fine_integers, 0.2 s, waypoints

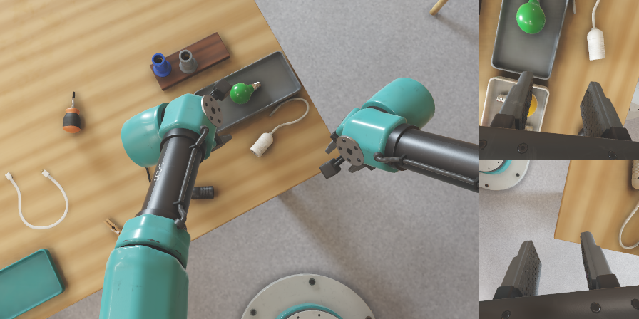R 556 -156 127, -9 25 -96, 87 49 4, 46. L 694 63 122, 11 -49 -87, -98 -20 -1, 55. Camera 490 86 964, 15 -6 -99, -36 -93 0
55583,-15555,12678,-14681,-25328,-2511,4609,69433,6318,12218,21350,-17518,5854,5451

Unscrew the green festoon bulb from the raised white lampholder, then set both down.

55525,-15617,12601,-14684,-25333,-2508,4609,66940,8771,14218,21289,-17466,5781,5451
